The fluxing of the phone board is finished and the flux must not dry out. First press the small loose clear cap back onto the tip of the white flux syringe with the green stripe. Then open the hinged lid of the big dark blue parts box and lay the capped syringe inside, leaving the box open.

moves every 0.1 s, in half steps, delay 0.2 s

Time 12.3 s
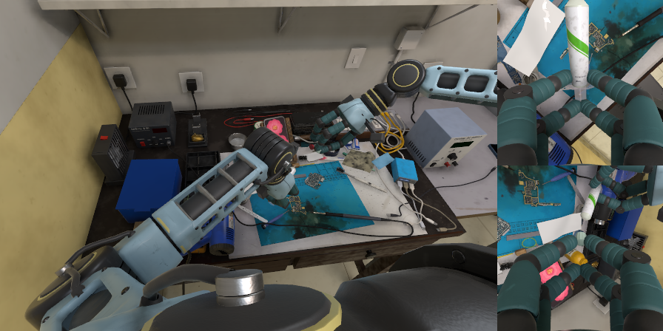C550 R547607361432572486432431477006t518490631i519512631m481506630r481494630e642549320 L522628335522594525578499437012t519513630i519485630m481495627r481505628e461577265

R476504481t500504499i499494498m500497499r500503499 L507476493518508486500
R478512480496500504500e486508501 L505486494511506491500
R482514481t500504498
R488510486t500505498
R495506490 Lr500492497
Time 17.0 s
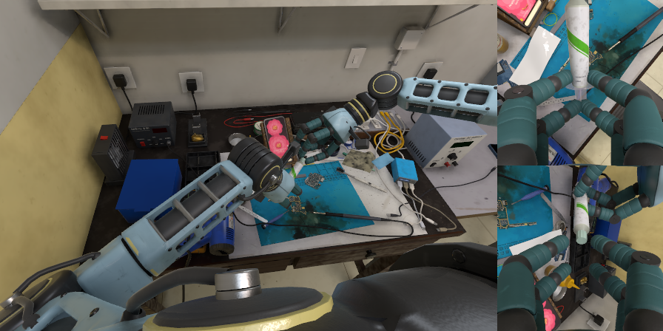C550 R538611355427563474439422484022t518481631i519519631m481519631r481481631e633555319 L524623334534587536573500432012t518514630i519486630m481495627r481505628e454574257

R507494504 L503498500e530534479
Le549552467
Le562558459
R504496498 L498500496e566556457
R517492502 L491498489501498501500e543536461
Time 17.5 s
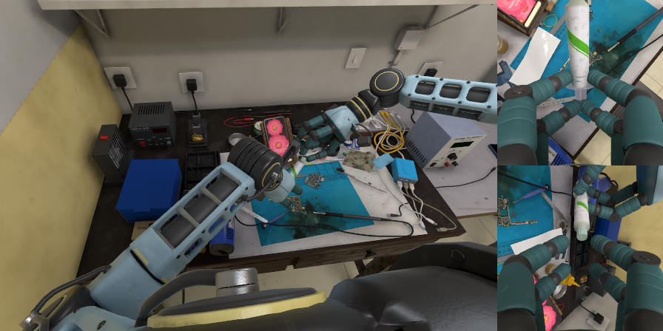C550 R539610356427563474439422484022t518481631i519519631m481519631r481481631e633555320 L524623334535587536573499431012t518514630i519486630m481496627r481506628e458578254

R533486506 L479496484501496499500e512512463
R554484503 L459492476504492496500e481490456
R571484499 L439490475505488488500e462474441
R577488492 L418490471509482481500e451460423
R576490488 L401490472510476474500e449450410
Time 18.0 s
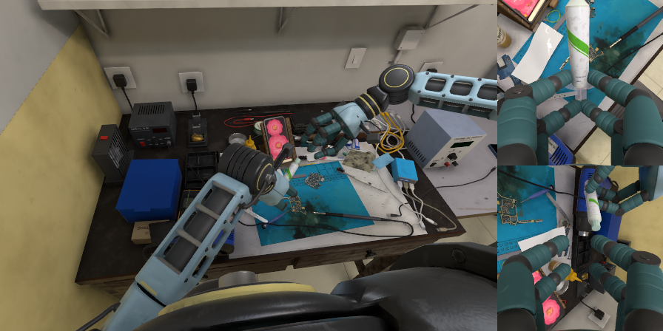C550 R545608357427563474439422484022t518481631i519519631m481519631r481481631e637554319 L520622332535586538575499433012t518514630i519486630m481496627r481506628e464584245

R563494487 L388490474511470470500e456442406
R545498489 L383490477511468470500e466442410
R527500494 L379492479513466468500e480446415
R511500497 L379492479513466468500e495458422
L379492479513466468500e509472430
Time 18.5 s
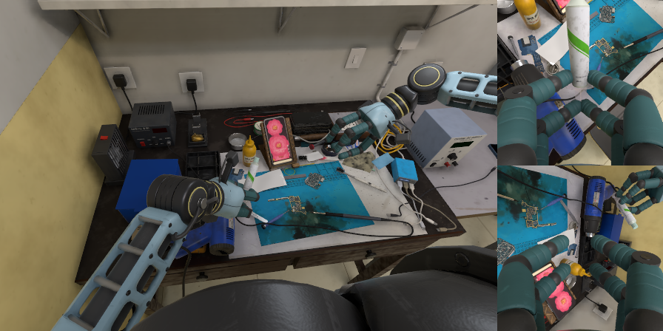C550 R558606355427563474439422484022t518481631i519519631m481519631r481481631e649552315 L498620326543575551584487448012t518514630i519486630m481496627r481506628e455574226

L379492479513466468500e525490439
L379492479514466467500
L379492479514466467500
L380494477513466468500
L386496480514466470500
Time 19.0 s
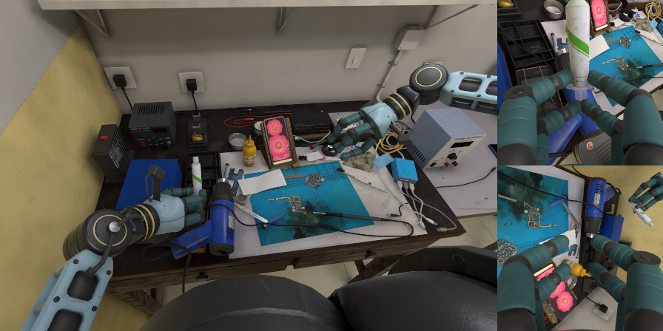C550 R559606355427563474439422484022t518481631i519519631m481519631r481481631e649552315 L472617322545558568589469467012t518514630i519486630m481496627r481506628e457568212

L400506482511470473500
L419520488510476477500
L445540496506482484500
L465556503504488490500e523538534
L483564506e522538539
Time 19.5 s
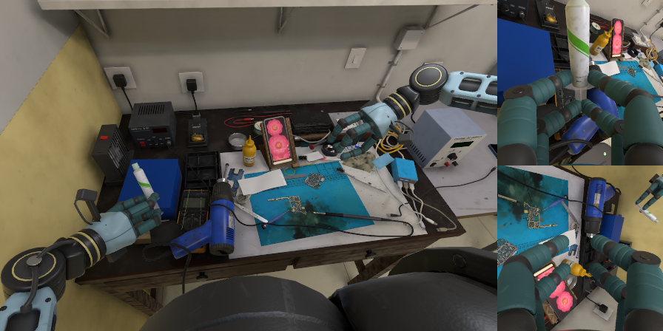C550 R559606355427563474439422484022t518481631i519519631m481519631r481481631e649552315 L450618319540543581587454482012t518514630i519486630m481496627r481506628e464574210

L496562507
L500550506
L503536503
R503498497
L503508500
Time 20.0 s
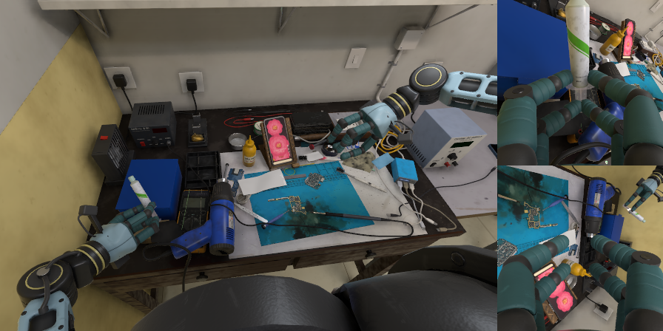C550 R559606355427563474439422484022t518481631i519519631m481519631r481481631e649552315 L447631321538541583586451485012t518514630i519486630m481496627r481506628e468581217

hold
L501500499
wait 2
Lt500481492m500490501r500509500
Lm500488503r500507499
Lm500483506
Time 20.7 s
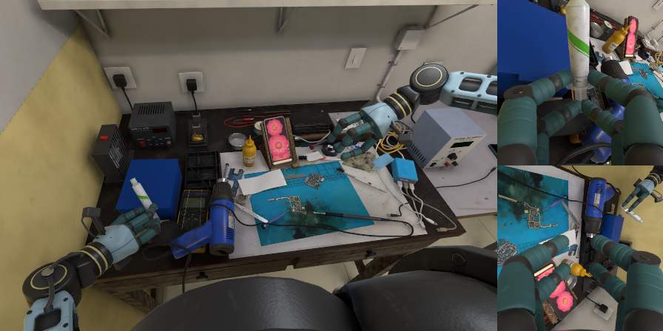C550 R559606355427563474439422484022t518481631i519519631m481519631r481481631e650552315 L447633321538541583586451485012t518514630i519486630m481496627r481506628e469581218

Lm500483505r500509500
Lm500482503r500512501
Lm500482503
Lm500482501r500507501
Lm500482500
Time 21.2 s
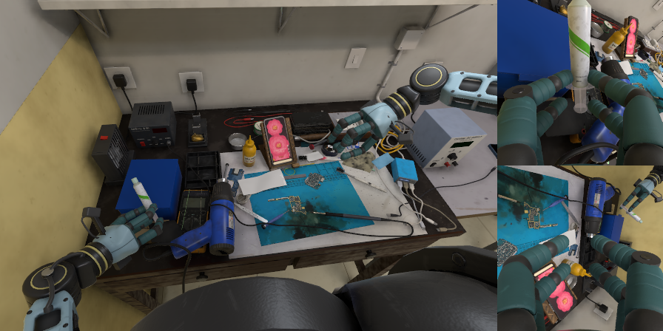C550 R559606355427563474439422484022t518481631i519519631m481519631r481481631e650552315 L447633321538541583586451485012t518514631i519486630m481474632r481519628e469581218

Lm500481499r500501501
Lm500481498
Lm500482496
hold
hold
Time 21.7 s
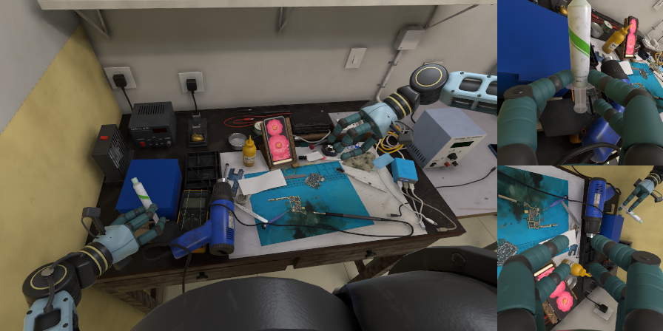C550 R559606355427563474439422484022t518481631i519519631m481519631r481481631e650552315 L447633321538541583586451485012t518514631i519486630m481448632r481524629e469581218

L505500507
L506502517
L507504525
L503504527
L501500523
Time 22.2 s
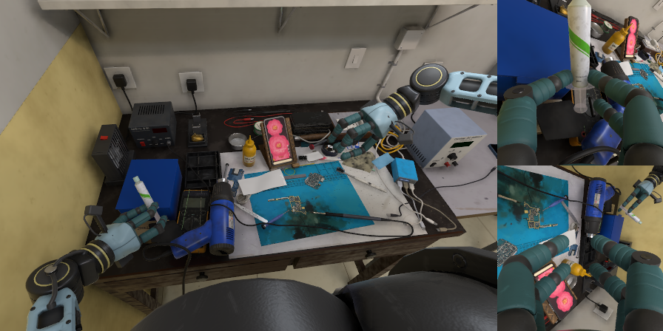C550 R559606355427563474439422484022t518481631i519519631m481519631r481481631e650552315 L447633323538541583586451485012t518514631i519486630m481439629r481524629e468582219

L499496516
L502488507
L501480501
L503466500
L501454501
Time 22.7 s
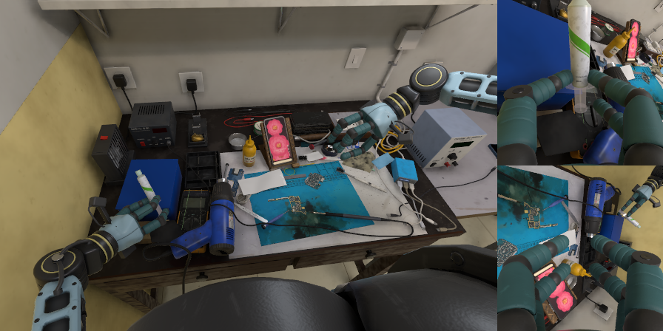C550 R559606355427563474439422484022t518481631i519519631m481519631r481481631e650552315 L447633327538541583586451485012t518514631i519486630m481438629r481524629e467582222

L502440504
L500428508
L499416518503500500500
L500410527
L499406540
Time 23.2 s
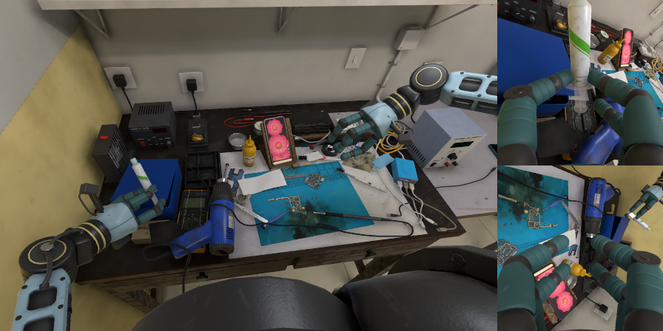C550 R559606355427563474439422484022t518481631i519519631m481519631r481481631e650552315 L447622328538542583586451486012t518514631i519486630m481438629r481524629e465579219

L501408550
L500410562
L499414572
L498424579
L497432587
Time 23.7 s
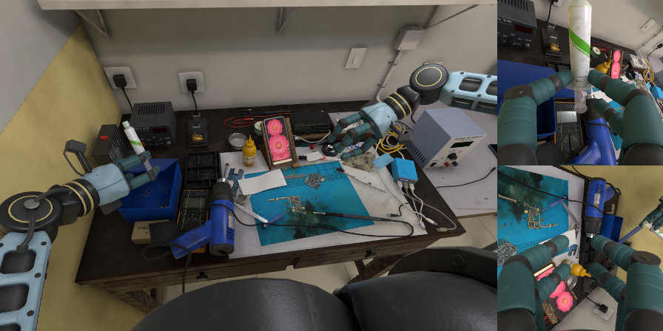C550 R559606355427563474439422484022t518481631i519519631m481519631r481481631e650552315 L447602338538541583586451485012t518514631i519486630m481438629r481524629e457574221

L497444589
L496454591
L496468591
L496478588
L497486578
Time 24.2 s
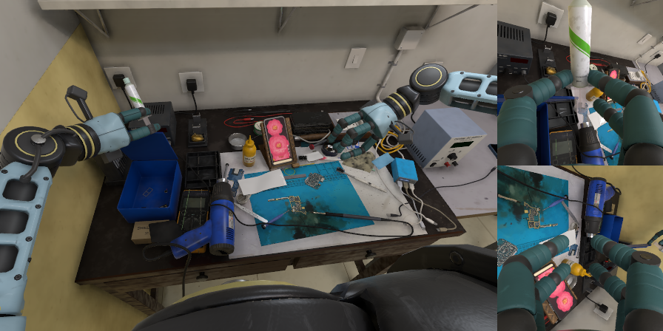C550 R559606355427563474439422484022t518481631i519519631m481519631r481481631e650552315 L446590358538541583586451485012t518514631i519486630m481438629r481524629e448569236

L500492565
L502498548
L503500532
L502502518
hold
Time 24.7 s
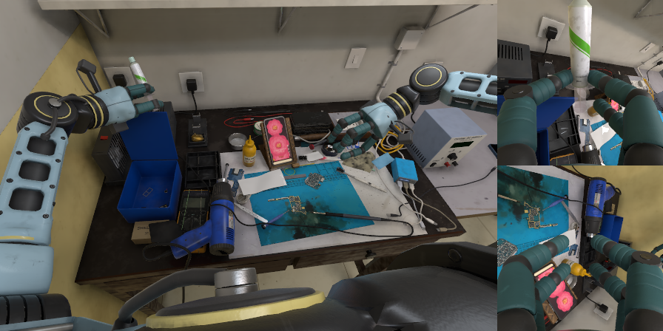C550 R559606355427563474439422484022t518481631i519519631m481519631r481481631e650552315 L445588373538541583586451485012t518514631i519486630m481438629r481524629e448568253

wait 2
L503498497
hold
L502498489
L503498470
L502502448496500502500
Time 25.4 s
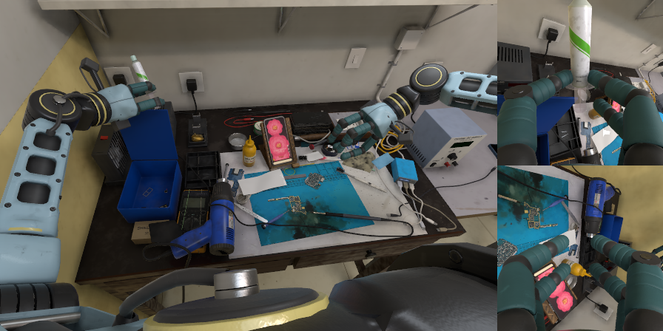C550 R559606355427563474439422484022t518481631i519519631m481519631r481481631e650552315 L445588374538541583586451485012t518514631i519486630m481438629r481524629e448568255

L501508428492500503500
L499516418486502506500
L493526415479504511500e480472439
L489536417471504514500e478464450
L484544423463504517500
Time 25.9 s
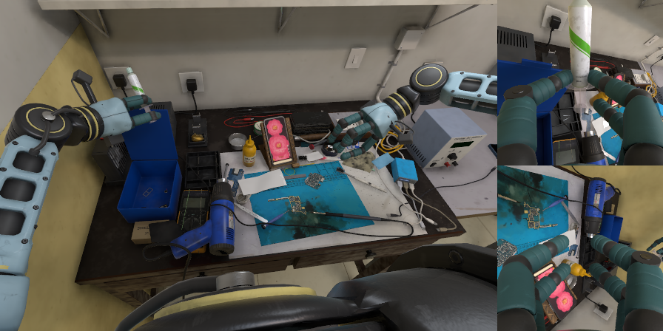C550 R559606355427563474439422484022t518481631i519519631m481519631r481481631e650552315 L445590362536546581587452488012t518514631i519486630m481438629r481524629e445566245

L482550427458504519500
L481550432457504520500
L484548440457504520500
L488544451457504520500
L491540462459504522500
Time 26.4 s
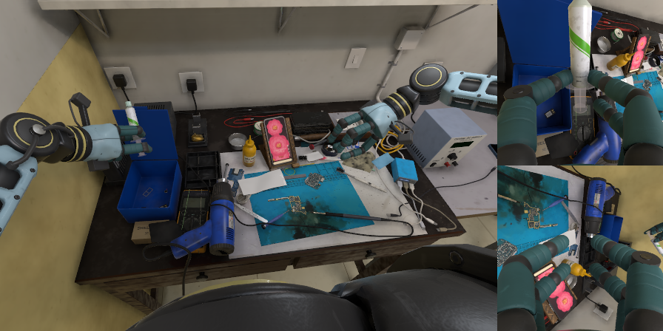C550 R559606355427563474439422484022t518481631i519519631m481519631r481481631e650552315 L441601346531570565592462497012t518514631i519486630m481438629r481524629e440557236

L492534473459504522500
L492530482459504522500
L492528488457504520500
L495528490457504520500
L498528493459504522500
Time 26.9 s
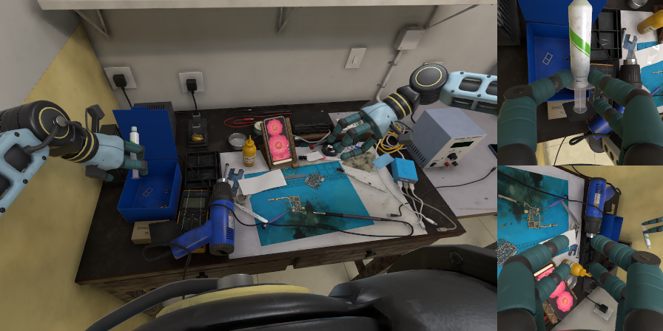C550 R559606355427563474439422484022t518481631i519519631m481519631r481481631e650552315 L438610340520590539597477504012t518514631i519486630m481438629r481524629e437550241

L500528494460504520500
L498530496461504522500
L499536499464504519500
L500546503471504517500
L502552507479502511500
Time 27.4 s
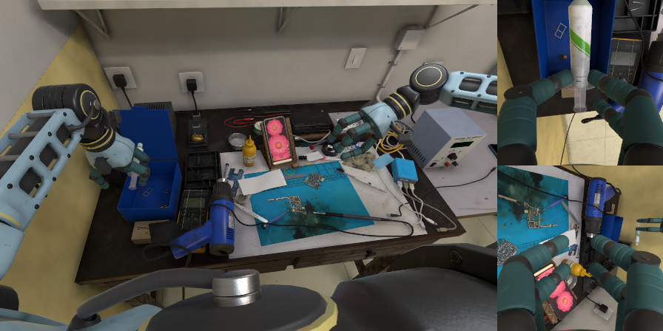C550 R559606355427563474439422484022t518481631i519519631m481519631r481481631e650552315 L437617338507599510600492506012t518514631i519486630m481438629r481523629e441556255

L503556508488502508500
L503550508
L502540507
L502526504
hold
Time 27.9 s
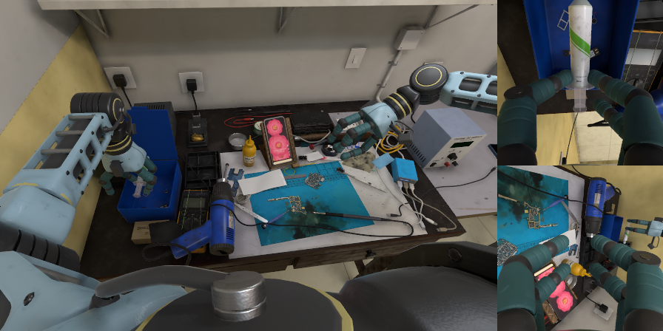C550 R559606355427563474439422484022t518481631i519519631m481519631r481481631e650552315 L436628339501600497600499505012t518514631i519486630m481438629r481523629e446561265

hold
hold
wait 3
Lm500515503
Lm500518504
Lm500518503
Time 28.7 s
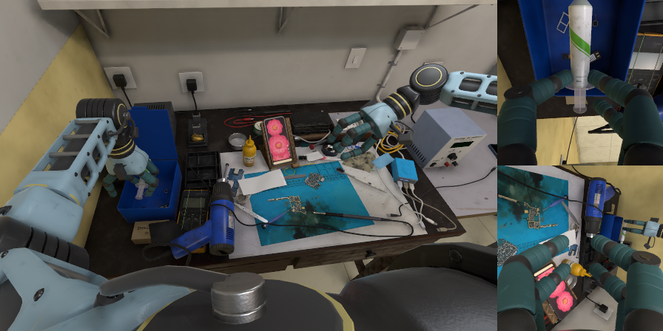C550 R559606355427563474439422484022t518481631i519519631m481519631r481481631e650552315 L436631340500600497600500505012t518514631i519486630m481438629r481523629e448562267

Lm500518501
Lm500518500
Lm500518500
Lm500515500
Lm500514499
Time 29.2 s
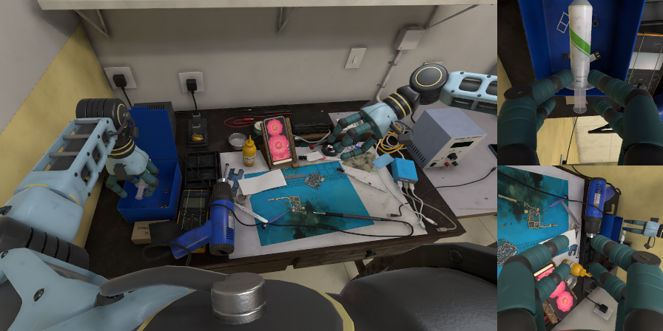C550 R559606355427563474439422484022t518481631i519519631m481519631r481481631e650552315 L436631340500600497600500505012t518514631i519486630m481465632r481523629e448562267

hold
hold
hold
hold
hold
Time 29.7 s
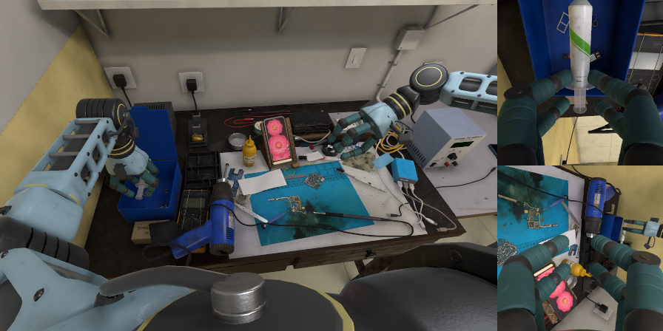C550 R559606355427563474439422484022t518481631i519519631m481519631r481481631e650552315 L436631340500600497600500505012t518514631i519486630m481481631r481523629e448562267

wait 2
L503508500
L503522500
L503540500499500501500
L503556500
L501568499
L501576499
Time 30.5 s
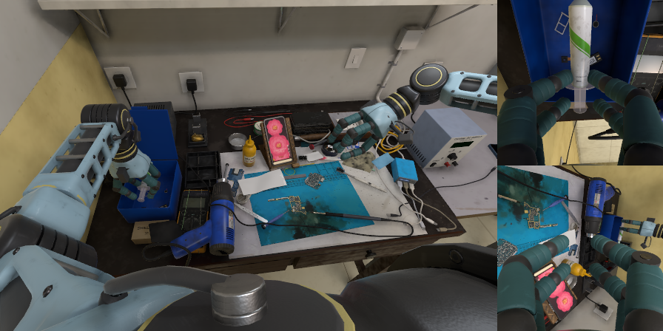C550 R559606355427563474439422484022t518481631i519519631m481519631r481481631e650552315 L436635340500600496600500505012t518514631i519486630m481481631r481523629e449563268

L501572499
L501564499
L501548499
L501534496
L501518496
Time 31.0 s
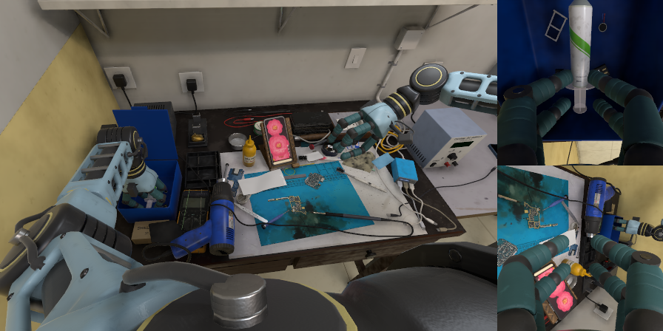C550 R559606355427563474439422484022t518481631i519519631m481519631r481481631e650552315 L436651340500600496600500505012t518514631i519486630m481481631r481523629e455567273

hold
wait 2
L501498499
L501502499503498500500
L501506501
L501508499
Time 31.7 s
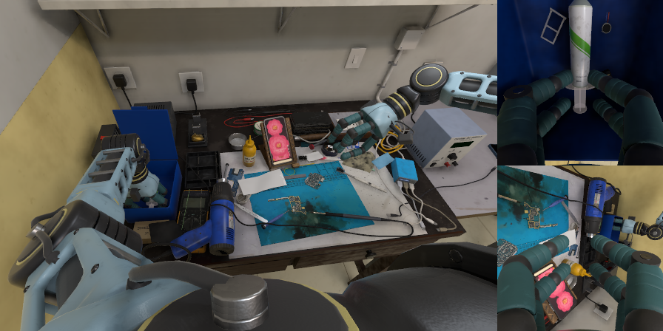C550 R559606355427563474439422484022t518481631i519519631m481519631r481481631e650552315 L436654340500600496600500505012t518514631i519486630m481481631r481523629e457568275

L501508499
L501508499
L501508499
hold
L503504497
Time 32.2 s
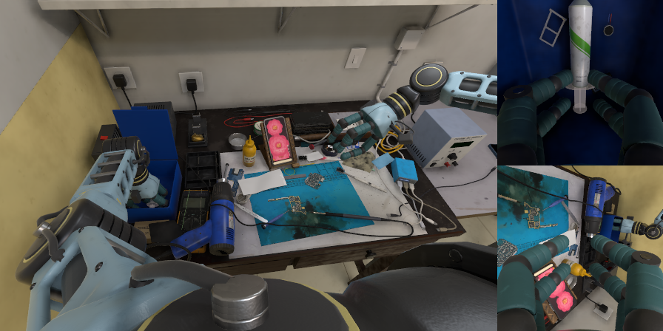C550 R559606355427563474439422484022t518481631i519519631m481519631r481481631e650552315 L436656341500600497600500506012t518514631i519486630m481481631r481523629e458569276

L501502499
L501502499
L503498497
hold
hold
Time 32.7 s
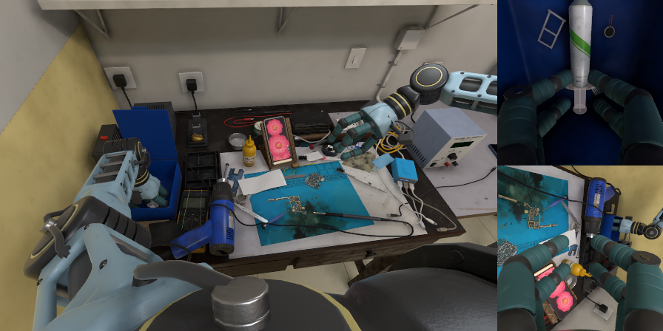C550 R559606355427563474439422484022t518481631i519519631m481519631r481481631e650552315 L436657341500600497600500505012t518514631i519486630m481481631r481523629e459569277

L500498497
hold
hold
Lt500500499i500506497m500502500
Lt500512500i500491499
Lt500517499i500493498
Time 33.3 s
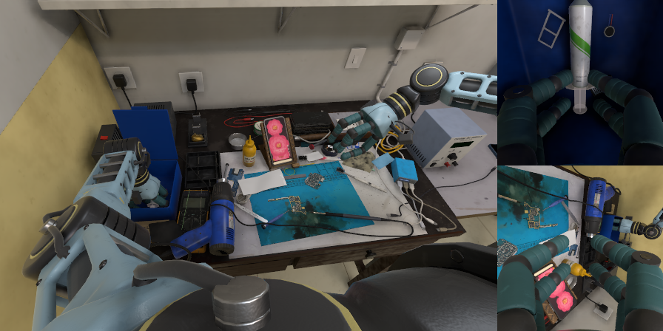C550 R559606355427563474439422484022t518481631i519519631m481519631r481481631e650552315 L436657341500600497600500505012t518514631i519486630m481481631r481523629e459569277

Lt500517499i500493498
Lt500503500i500494501
Lt500494501i500498502r500500501
Lt500490501i500500503
hold
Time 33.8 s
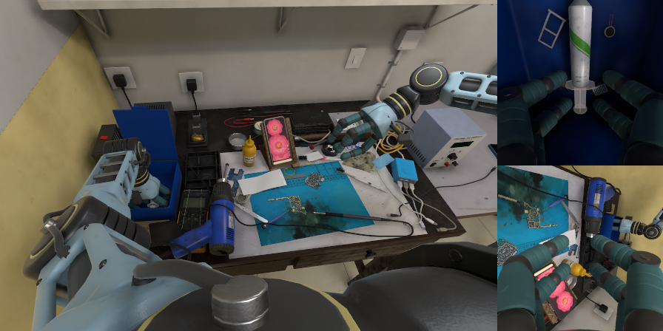C550 R559606355427563474439422484022t518481631i519519631m481519631r481481631e650552315 L436657341500600497600500505036t518530630i519478629m481483631r481523629e459569277

Lr500500501
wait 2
L503492497
L503484497
L503470497
L503456497
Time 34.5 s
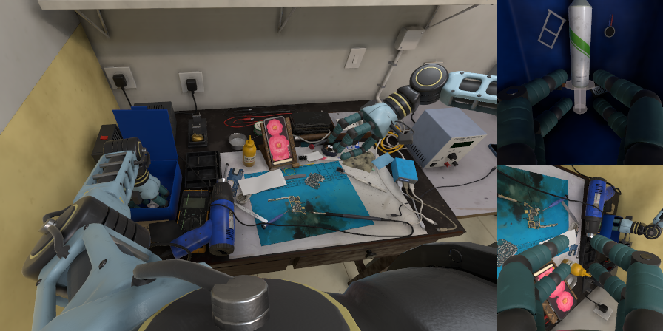C550 R559606355427563474439422484022t518481631i519519631m481519631r481481631e650552315 L436657341500600497600500505027t518521631i519479631m481483631r481524631e459569276

L501438496
L501424499
L504412498
L513406498
L530410500
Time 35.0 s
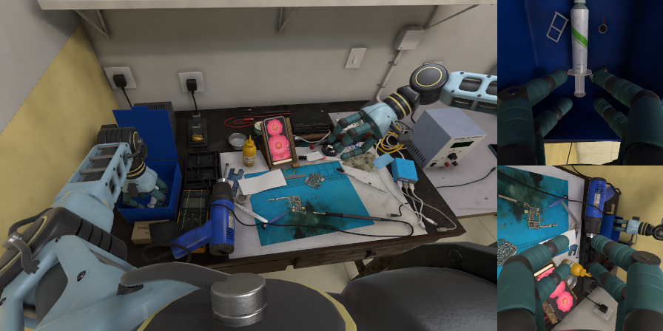C550 R559606355427563474439422484022t518481631i519519631m481519631r481481631e650552315 L436647341500600498600500505026t518521631i519479631m481483631r481524631e453566271

L548418503
L573432509
L591446513
L608456515e516512518
L614462514e524518524
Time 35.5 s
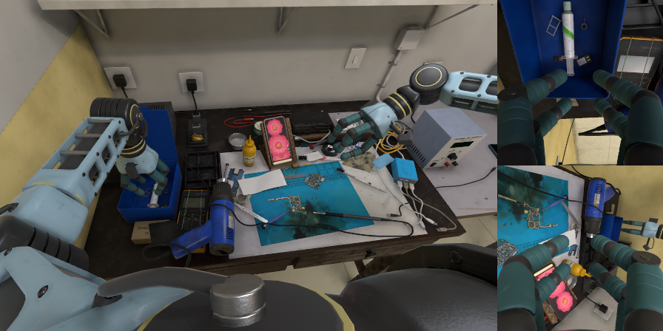C550 R559606355427563473439422484022t518481631i519519631m481519631r481481631e650552315 L443629342499600498600501505026t518521631i519479631m481483631r481524631e448562267

L607466513
L591470510
L568478508
L548484506
L527490503
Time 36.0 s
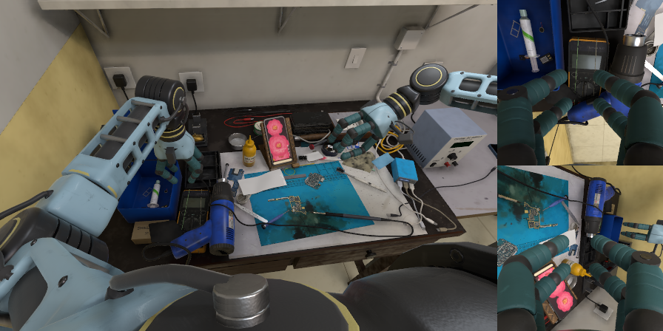C550 R559606355427563474439422484022t518481631i519519631m481519631r481481631e650552315 L465621345499600498600501506026t518521631i519479631m481483631r481524631e451564270

hold
hold
hold
hold
hold
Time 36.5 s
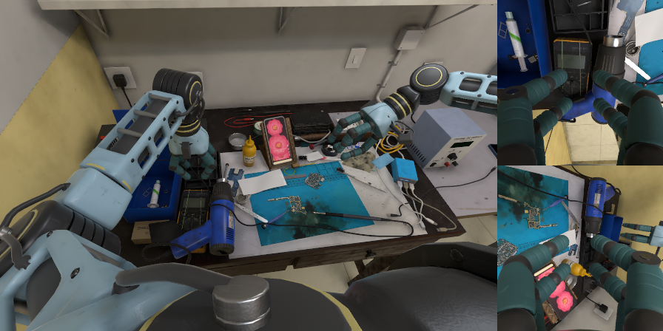C550 R559606355427563474439422484022t518481631i519519631m481519631r481481631e650552315 L471619346500600497600500505026t518521631i519479631m481483631r481524631e453565273

hold
hold
hold
hold
hold
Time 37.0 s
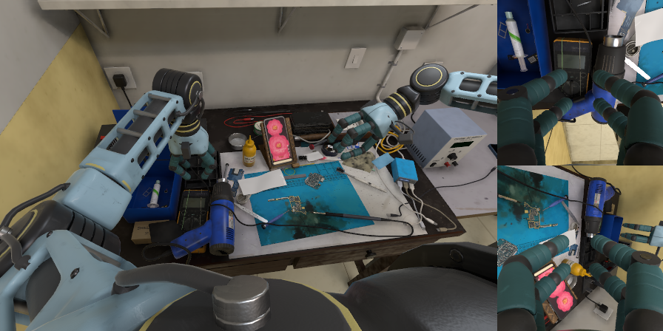C550 R559606355427563474439422484022t518481631i519519631m481519631r481481631e650552315 L471619346500600497600500505026t518521631i519479631m481483631r481524631e453565273

hold
hold
hold
hold
hold
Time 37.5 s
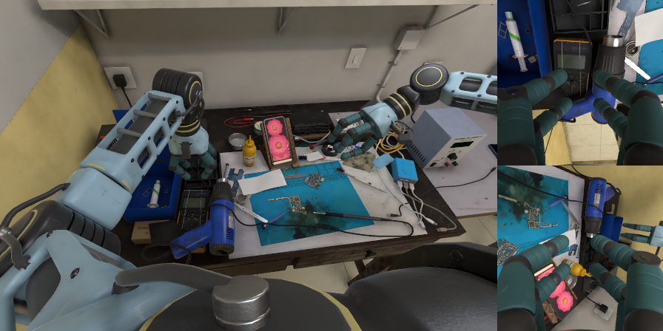C550 R559606355427563474439422484022t518481631i519519631m481519631r481481631e650552315 L471619346500600497600500505026t518521631i519479631m481483631r481524631e453565273

done
